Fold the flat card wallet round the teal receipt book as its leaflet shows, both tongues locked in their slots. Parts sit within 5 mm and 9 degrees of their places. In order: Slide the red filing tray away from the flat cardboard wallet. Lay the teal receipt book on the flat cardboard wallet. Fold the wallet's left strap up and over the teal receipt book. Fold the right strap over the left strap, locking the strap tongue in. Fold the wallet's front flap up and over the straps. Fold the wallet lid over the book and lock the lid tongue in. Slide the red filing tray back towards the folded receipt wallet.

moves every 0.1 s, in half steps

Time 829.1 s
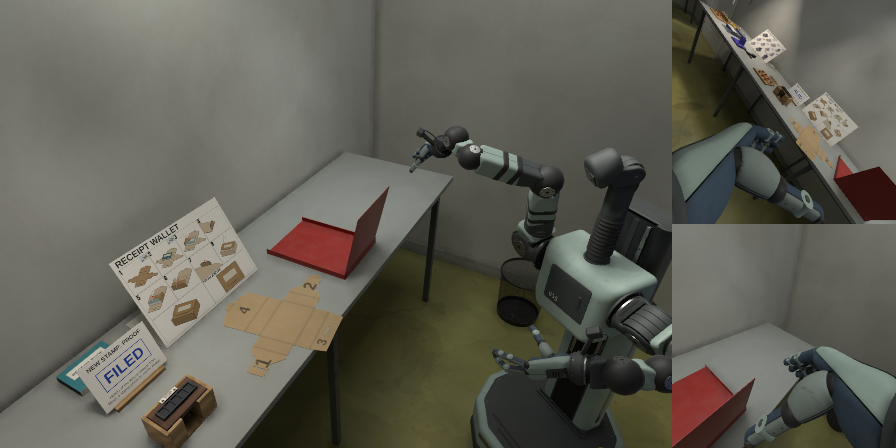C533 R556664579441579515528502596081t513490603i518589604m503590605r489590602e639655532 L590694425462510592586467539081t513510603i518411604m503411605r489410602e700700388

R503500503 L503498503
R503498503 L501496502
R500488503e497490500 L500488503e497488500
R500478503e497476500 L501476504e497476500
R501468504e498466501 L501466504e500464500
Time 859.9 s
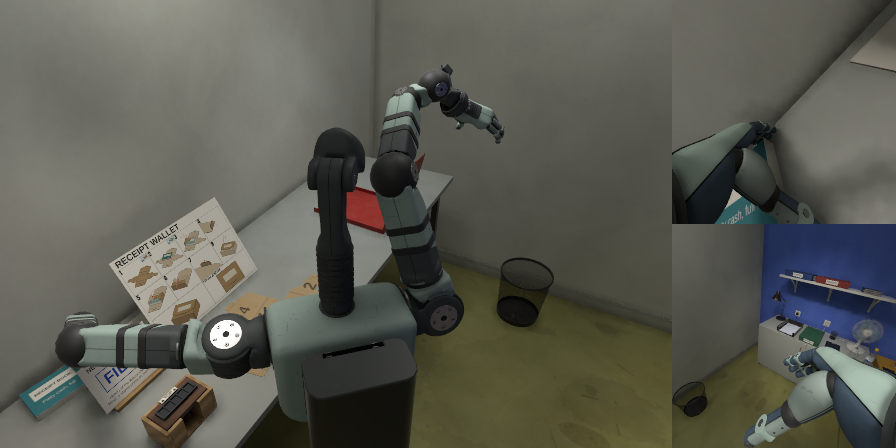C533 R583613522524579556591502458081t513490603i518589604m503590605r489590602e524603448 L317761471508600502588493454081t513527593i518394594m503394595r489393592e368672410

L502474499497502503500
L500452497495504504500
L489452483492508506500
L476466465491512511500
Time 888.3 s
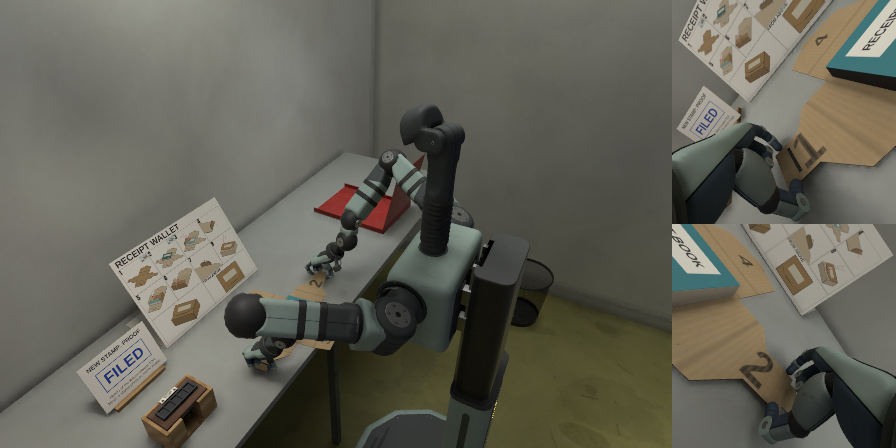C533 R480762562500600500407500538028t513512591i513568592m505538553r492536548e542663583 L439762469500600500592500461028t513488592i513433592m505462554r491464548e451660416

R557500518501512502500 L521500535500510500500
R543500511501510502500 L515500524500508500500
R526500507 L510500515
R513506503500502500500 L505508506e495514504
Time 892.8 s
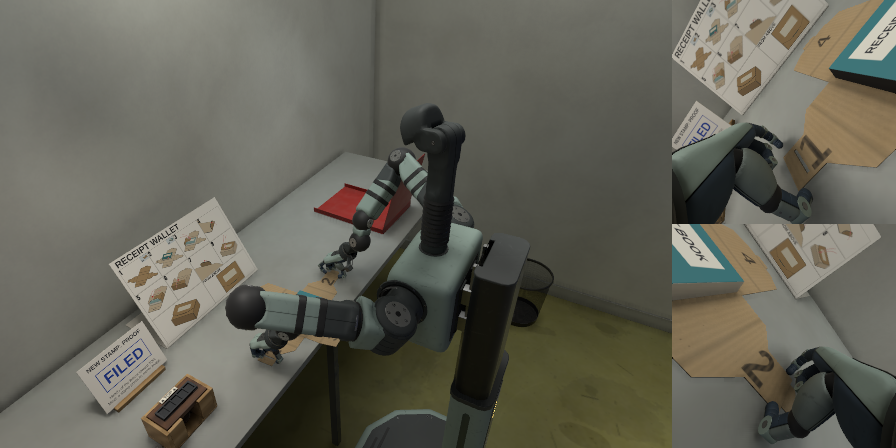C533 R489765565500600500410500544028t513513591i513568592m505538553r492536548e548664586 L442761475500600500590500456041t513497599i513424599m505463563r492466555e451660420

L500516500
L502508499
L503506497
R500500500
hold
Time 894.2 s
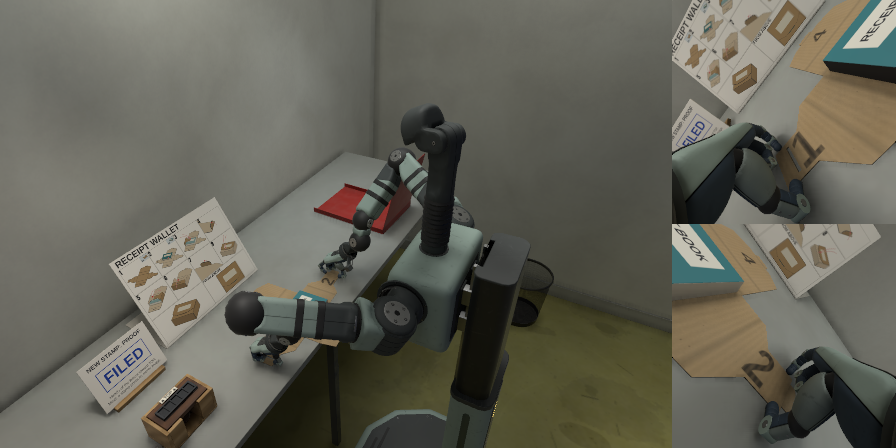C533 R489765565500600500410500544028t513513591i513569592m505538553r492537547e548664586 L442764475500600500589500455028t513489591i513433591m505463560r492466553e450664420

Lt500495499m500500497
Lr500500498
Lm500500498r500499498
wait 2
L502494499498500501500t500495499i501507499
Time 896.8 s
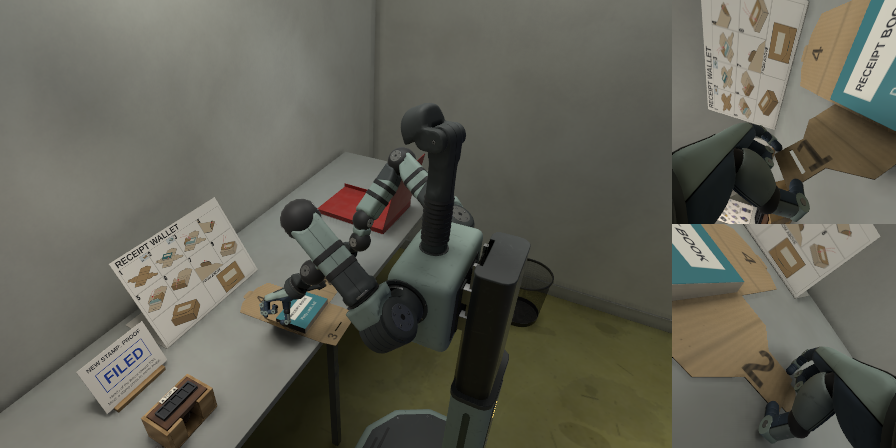C533 R489765565500600500410500544028t513513591i513569592m505538553r492537547e548664586 L448739487480589459589500455028t513489592i513433592m505462553r492464547e475639466

L490518472515500493500m500500501r500500501
L490520472516500492500t500501500i500498500
L491522476519500492500t500504501i500496502m500501503r500501503
L491522476521500490500t500507505i500493506m500500505r500501504
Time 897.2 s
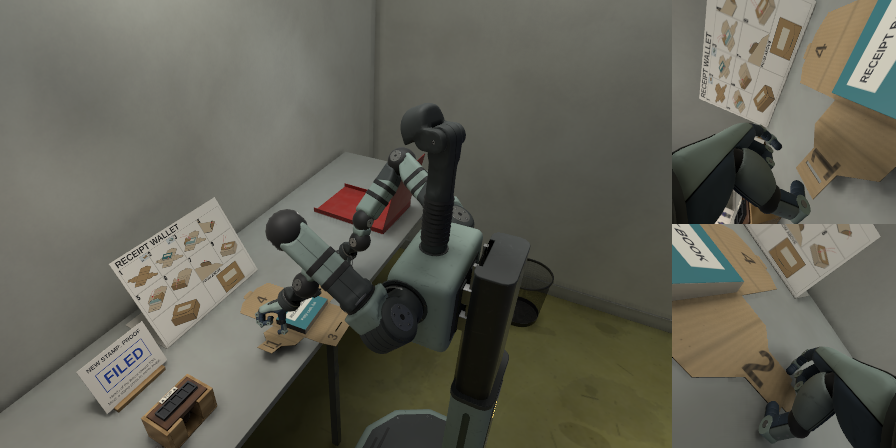C533 R489765565500600500410500544028t513513591i513569592m505538553r492537547e548664586 L445743482485594471589500455032t513491592i513429593m505463556r492465550e468640457

L491520476519500489500t500510509i500494509m500500505r500501505
L492518481516500492500t500507507i500495507m500500505r500501504
L496512485510500494500i500497503r500501503
L499506493506500498500
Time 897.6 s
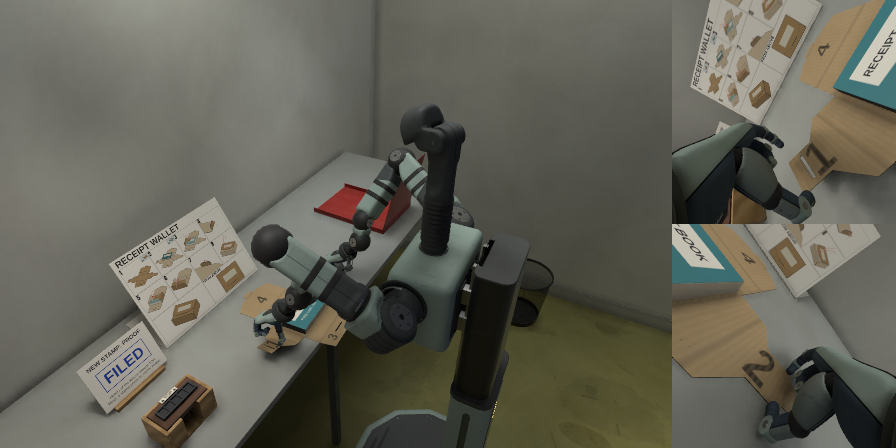C533 R489765565500600500410500544028t513513591i513569592m505538553r492537547e548664586 L444747479491598481590500455044t513499600i513422601m505463561r492466554e462642446

Lm500500501r500500501
hold
hold
Li500499501m500500501
Lt500503502i501497503m499500510r500501505
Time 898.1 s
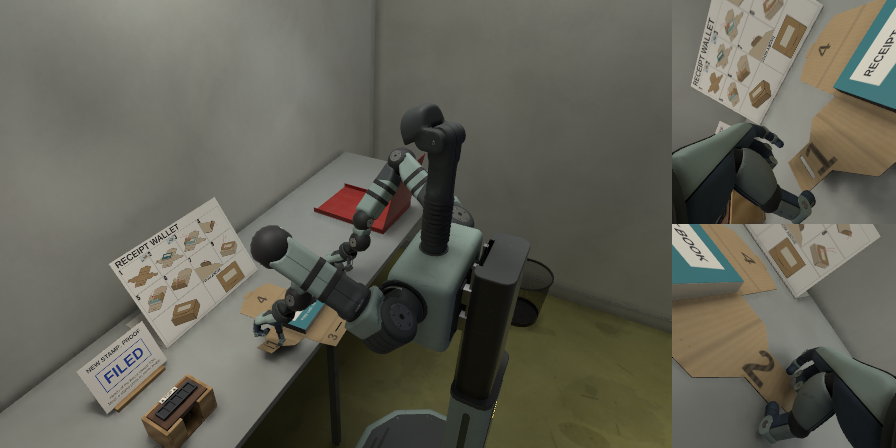C533 R489765565500600500410500544028t513513591i513569592m505538553r492537547e548664586 L444747479490598481590500455045t513500601i513421602m505463563r492466555e462642446

Lt500506503i502493503m499492527r499500521
Lt500509502i504492502m498468539r498478542
Lt501507501i504496501m499450530r498448540
Lt500504500i503497500m499463515r499449523
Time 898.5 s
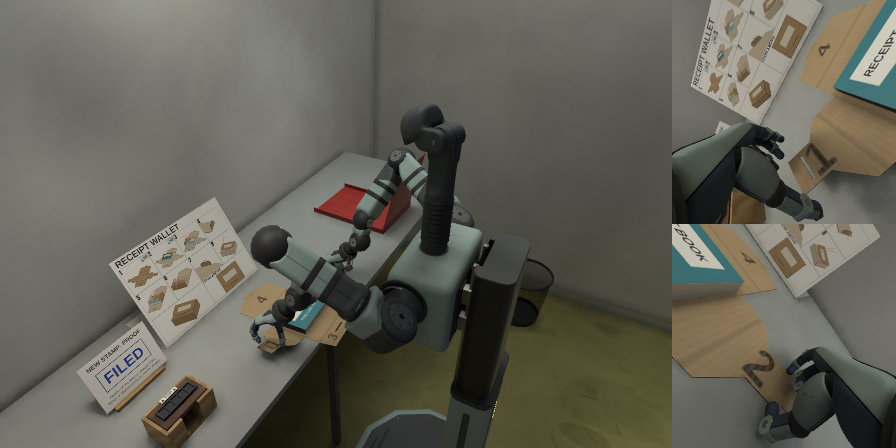C533 R489765565500600500410500544028t513513591i513569592m505538553r492537547e548664586 L444747479490598481590500455078t513509603i517413604m503426605r490433603e462642446

Lt500502500m500479501r500470504
Lm500490500r500487498
Lr500493499
L500498497503508497500t500492501i500507501m500505500r500501499
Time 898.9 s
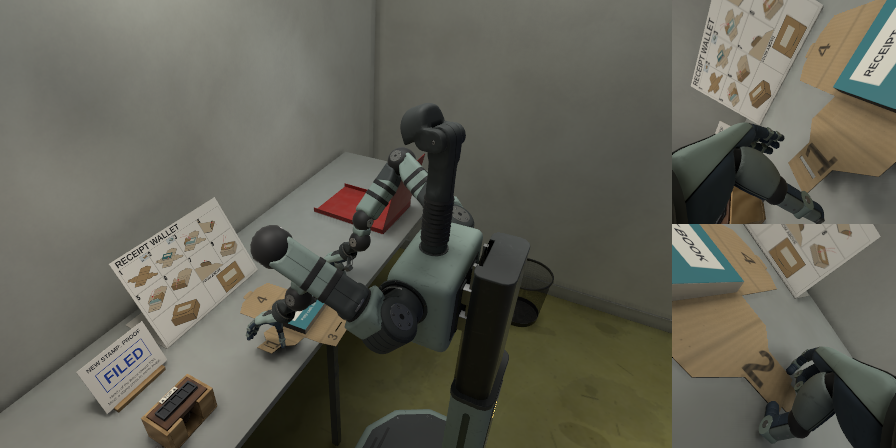C533 R489765565500600500410500544028t513513591i513569592m505538553r492537547e548664586 L444747479490598481589500455081t513510603i518411604m503411606r490411602e462642446

L499496493506526495500t500489501i500510501m500511499r500508500
L498494488509540495500t500488501i500512501m500511500r500511500
L500494487510546497500t500490500i500510500m500509500r500511500
L500494487510548497500t499490500i500510500m500509500r500511500
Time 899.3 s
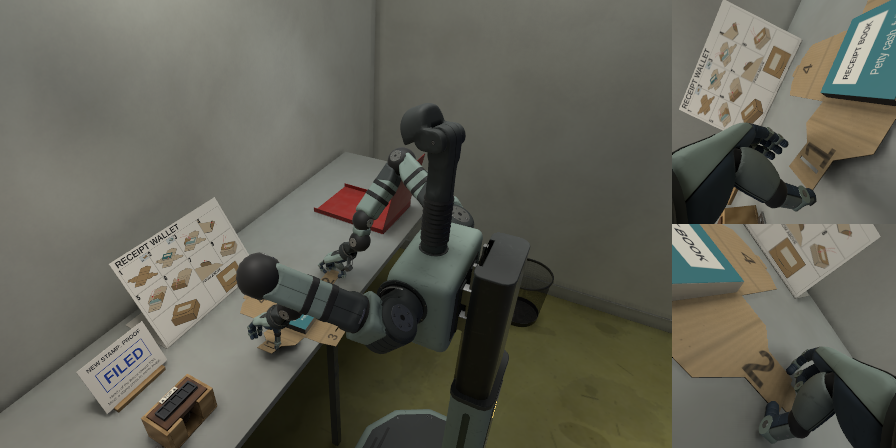C533 R489765565500600500410500544028t513513591i513569592m505538553r492537547e548664586 L444746478490599490573501431057t513496605i518426605m503425605r490425602e458644425

L499492490509548495500t499489500i500510500m500510500r500511500e498550358
L498492491509546495500t500489500i500511500m500511500r500511500
L498494491510546497500t500489500i500511500m500511500r500511500
L498494491510548497500t500490500i500511500m500511500r500511500
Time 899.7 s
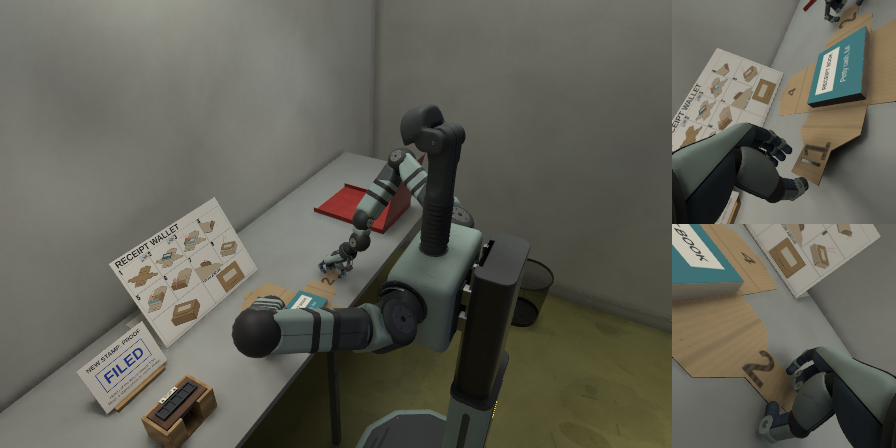C533 R489765565500600500410500544028t513513591i513569592m505538553r492537547e548664586 L443744476491600501546505411031t512483605i518440606m503439605r490439602e459654399

L498494491510546497500t500492500i500505500m500505500r500505500
L499494490510544497500t500497500i500504500m500505500r500504500
L499496490510542497500m500501500
L498498491510540497500t501495499i500505499m500503499
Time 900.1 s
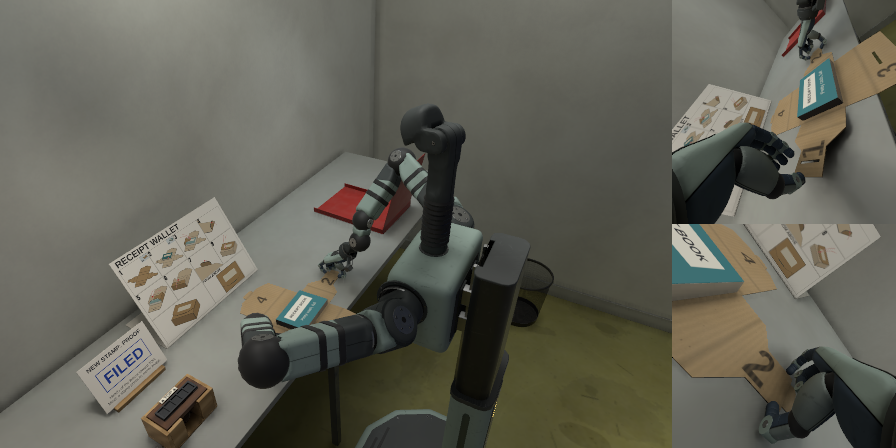C533 R489765565500600500410500544028t513513591i513569592m505538553r492537547e548664586 L442743475495599512515512402020t512478605i518445606m503444605r490444602e462661388

L498500491512540495500t500498500i500501500m500501500
L499502490512538495500t500495499i500503500m500502500
L499504490512536495500t500501500i500499500m500501500
L498506491512534495500t500501500
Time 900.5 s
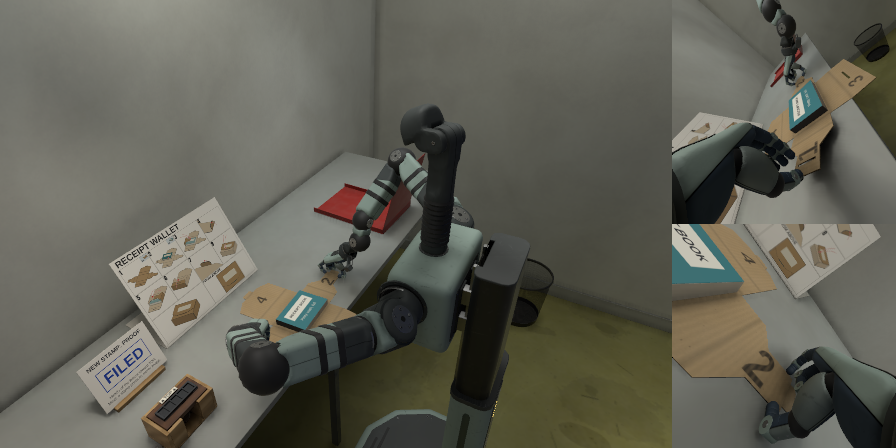C533 R489765565500600500410500544028t513513591i513569592m505538553r492537547e548664586 L442744473502598521488521403015t513475604i518447605m503446605r490445602e462664386

L498510491512530495500
L499516490515528496500m500499500
L498522488517524496500
L497526487519522495500
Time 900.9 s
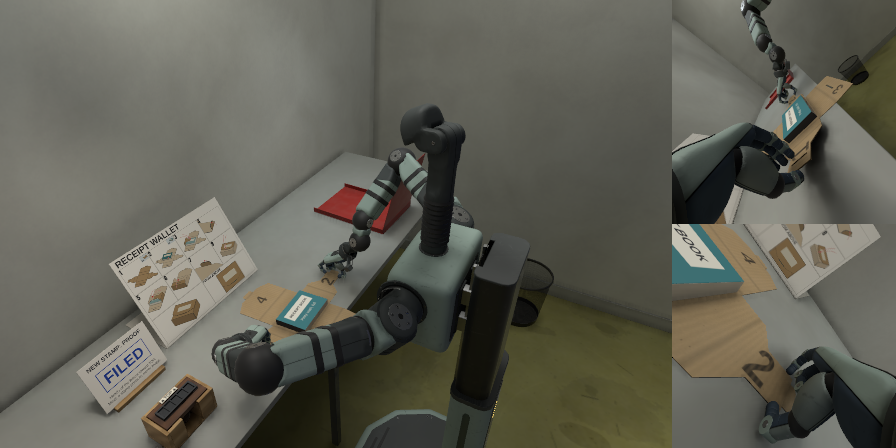C533 R489765565500600500410500544028t513513591i513569592m505538553r492537547e548664586 L441748471510595530471532410017t513475604i518446605m503445605r490445602e460667389

L498526486516520494500
L501522489515516496500
L501512494509510498500
L500504497504504499500
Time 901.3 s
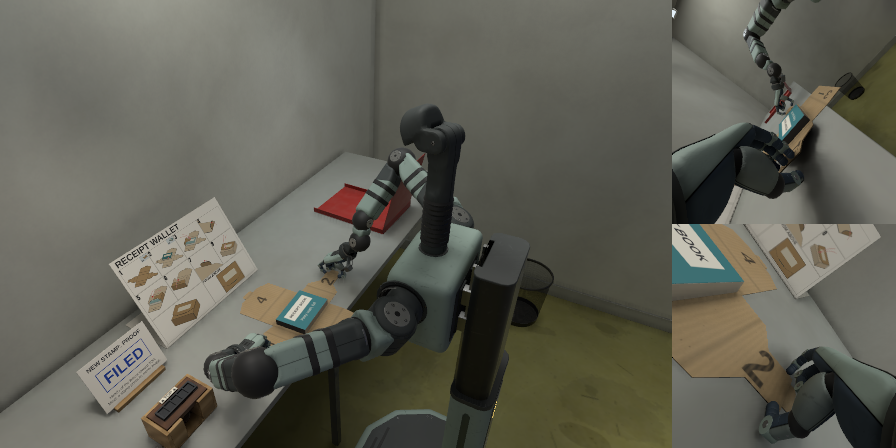C533 R489765565500600500410500544028t513513591i513569592m505538553r492537547e548664586 L441752470516591537462540417017t513475604i518446605m503445605r490445602e457672391

L502500499
hold
hold
L510504518
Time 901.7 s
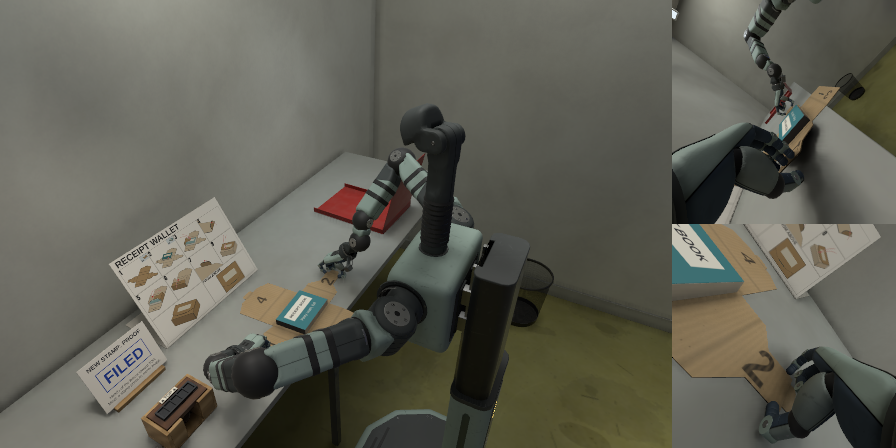C533 R489765565500600500410500544028t513513591i513569592m505538553r492537547e548664586 L441752470516591537463541417017t513475604i518446605m503445605r490445602e457673391

L517504533
L521486537496502501500
L518464534493502504500
L521454537490500506500
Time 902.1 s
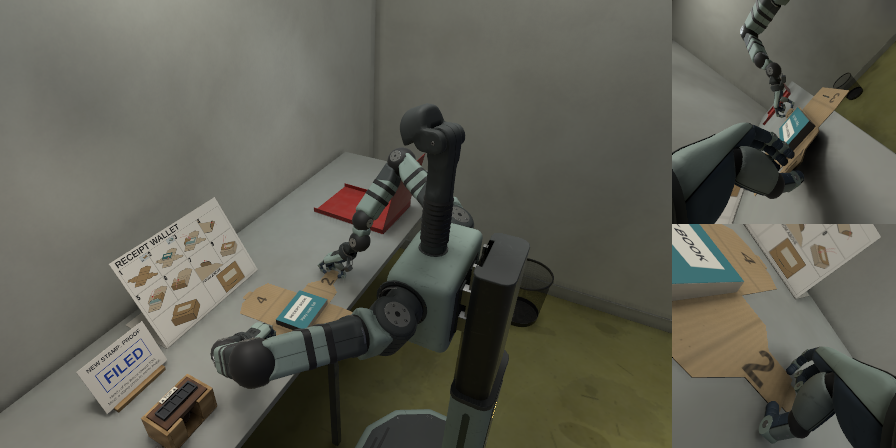C533 R489765565500600500410500544028t513513591i513569592m505538553r492537547e548664586 L445748478515593534461537416017t513476604i518446605m503445605r490445602e456670395

L522456542485500507500e498462520
L524460548484500508500
L528464552484500508500
L528474552487500506500
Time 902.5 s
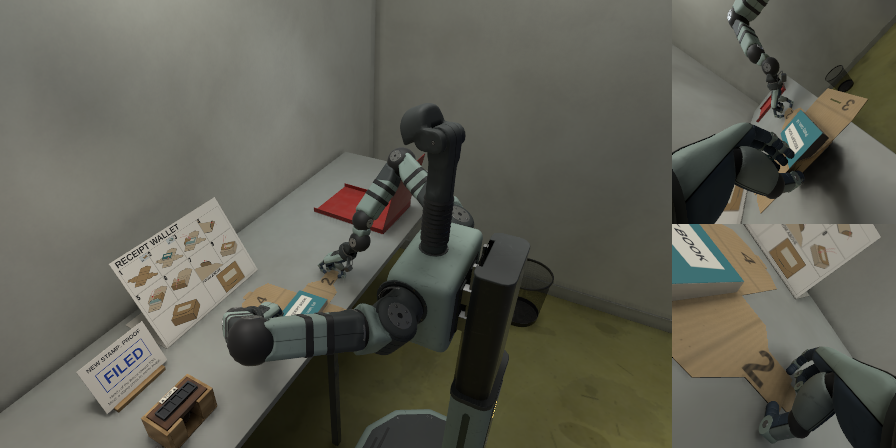C533 R489765565500600500410500544028t513513591i513569592m505538553r492537547e548664586 L450740488510597523460525412018t513476604i518446605m503445605r490445602e455661400

L527482548490500503500
L518488534494500502500
L510492518
L505496506
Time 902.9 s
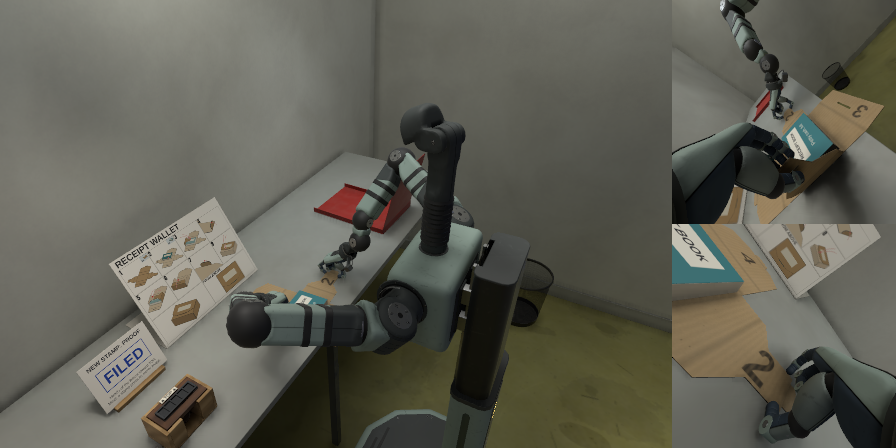C533 R489765565500600500410500544028t513513591i513569592m505538553r492537547e548664586 L453738494509598519460521411018t513476604i518446605m503445605r490445602e454658407

hold
hold
Li500501500m500501500r500502500
Li500504500m500505500r500505500
Lr500505500
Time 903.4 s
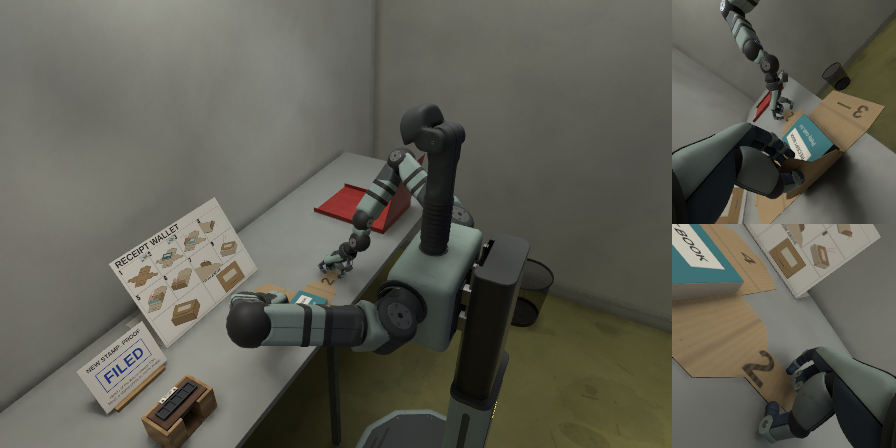C533 R489765565500600500410500544028t513513591i513569592m505538553r492537547e548664586 L453738494509598519460521411015t513476604i518448605m503448605r490448602e454658407

Li500504500m500505500r500506500
Li500505500m500505500r500506500
Lm500505500r500506500
Li500505500m500505500r500506500
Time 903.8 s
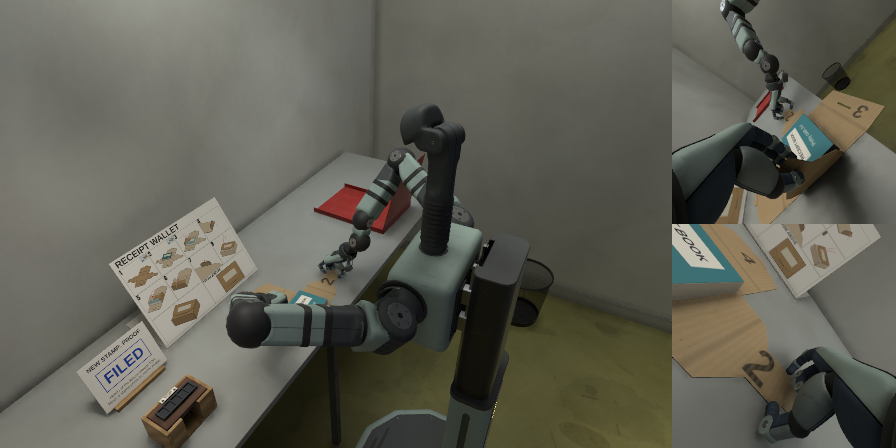C533 R489765565500600500410500544028t513513591i513569592m505538553r492537547e548664586 L453738494509598519460521411010t513476604i518453605m503454605r490455603e454658407

Li500505500m500505500
Lt500497500i500501500m500500499r500503499
Lt500493498i499502498m500500499
Lt501488497i499504498m500501499r500501500
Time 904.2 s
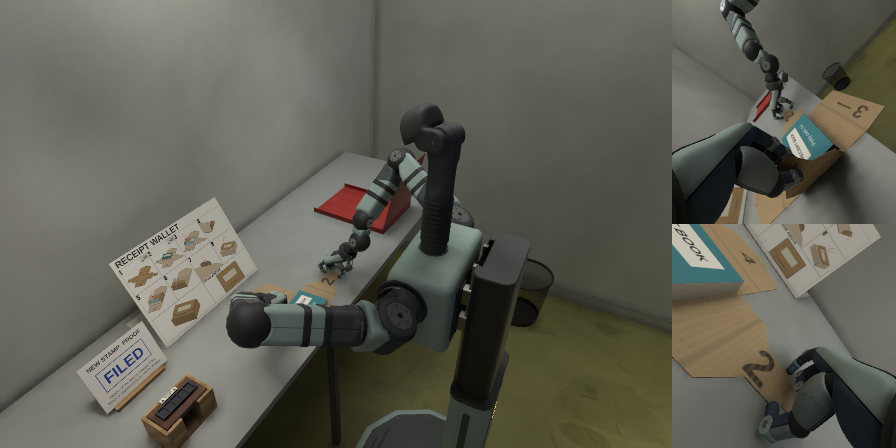C533 R489765565500600500410500544028t513513591i513569592m505538553r492537547e548664586 L453738494509598519460521411003t513472604i517457604m503456604r490459602e454658407

Lt501487496i499505497m500502499
L503498500497500503500r500502499
L501500502487500506500t501490497i500505498m500503499r500503498
L503504503475500511500
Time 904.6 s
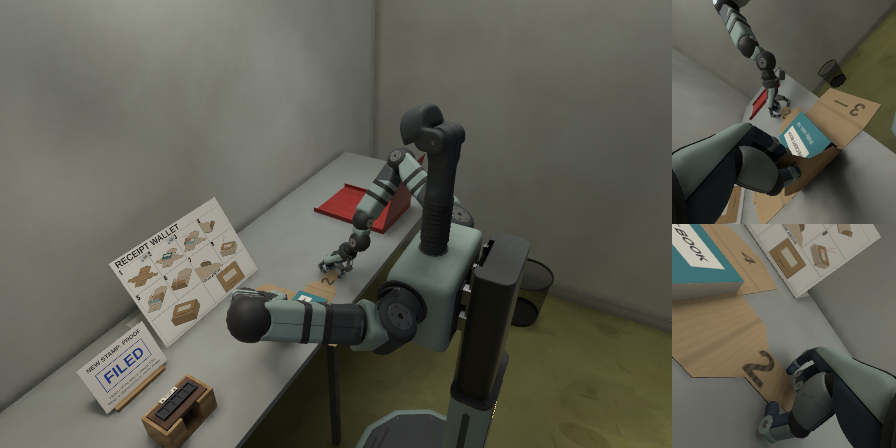C533 R489765565500600500410500544028t513513591i513569592m505538553r492537547e548664586 L453739494506599513459514410000t513470603i517459603m503458604r489458602e454656409

Rt498511496i503484495 L504512505470498514500r501503499
L505522509470498514500t501489497r501502499
L509532514473500512500t501488496
L511536519479500510500
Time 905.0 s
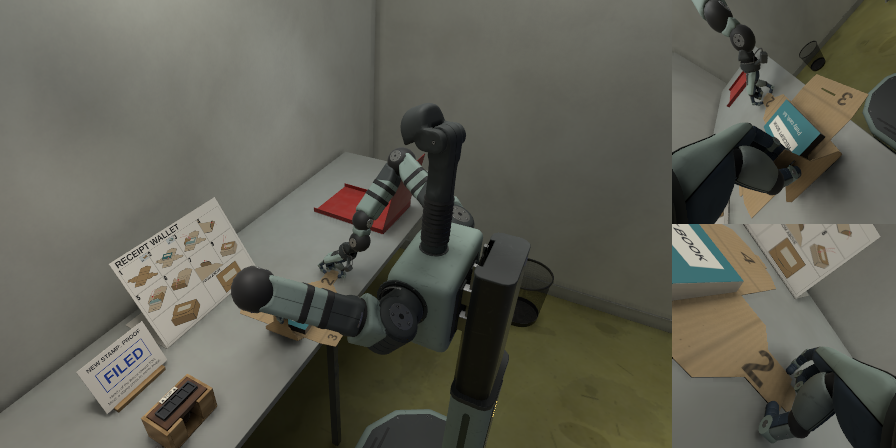C533 R489765565500600500410500544028t513513591i513569592m505538553r492537547e548664586 L454743496497600493459492409000t513470603i518460604m503458604r490458602e455650422

L512530521484500508500t501489496
L511522519487500506500
L509514514
L505506506497500503500
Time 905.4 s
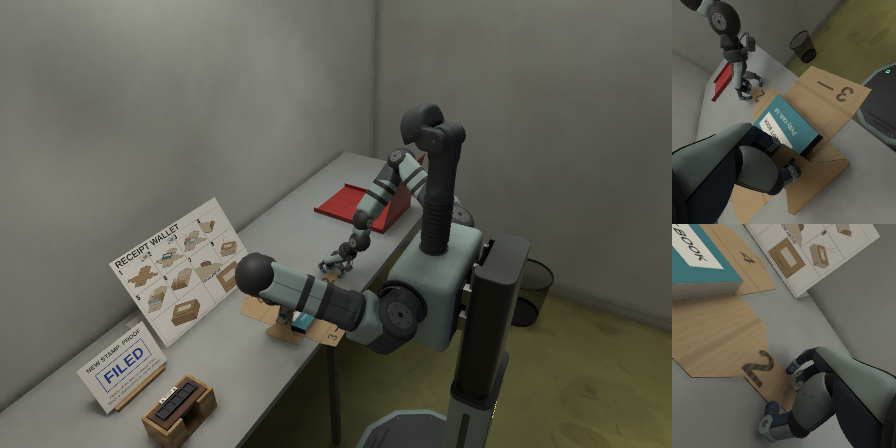C533 R489765565499600500410500544028t513513591i513569592m505538553r492537547e548664586 L455748499493599485459483410000t513469603i518459604m503458604r489457602e455649433

L501502502
hold
hold
hold
L498494494503498497500t501495498i500503499m500502499r500502499
